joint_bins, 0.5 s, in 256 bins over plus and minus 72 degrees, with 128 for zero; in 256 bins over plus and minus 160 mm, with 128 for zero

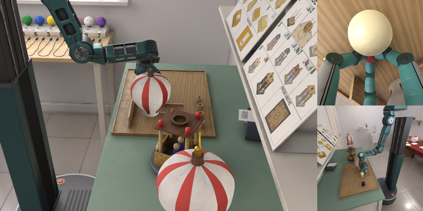R joints -11 11 82 37 -98 75, 426 134 27, 10 0 -99, 47 -88 5, 12, tips 0 -14 152, 13 8 151, -12 7 152. Torso joints 835. Base. Camera 504 -1227 838, -2 84 -54, 100 3 1

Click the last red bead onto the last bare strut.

129 124 155 131 116 144 0 128 128 128 128 128 128 128 128 128 128 128 128 128
